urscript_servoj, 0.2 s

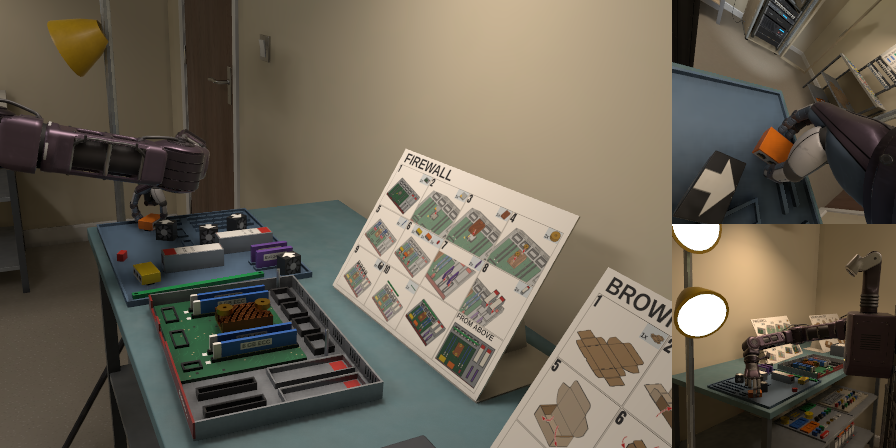R joints 74 30 -85 83 111 -69 -67, 473 -17 30, -1 0 -100, -38 92 0, 47, tips 13 9 105, 20 69 106, 5 70 105, -9 34 55, -18 33 50. Torso joints 649. Base. Camera -373 -1228 554, 74 58 -34, 63 -78 4
servoj([1.3001, 0.5177, -1.4870, 1.4418, 1.9364, -1.1990, -1.1751])
rq_move(106)
set_thumb([0.013, 0.009, 0.105])
set_index([0.020, 0.069, 0.106])
set_middle([0.005, 0.070, 0.105])
set_ring([-0.009, 0.034, 0.055])
set_little([-0.018, 0.033, 0.050])
set_torso([0.649])
set_base([0.000, 0.000, 0.0000])

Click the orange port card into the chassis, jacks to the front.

rq_move(134)
set_thumb([0.013, 0.014, 0.105])
set_index([0.020, 0.064, 0.106])
set_middle([0.005, 0.065, 0.105])
set_little([-0.017, 0.033, 0.050])
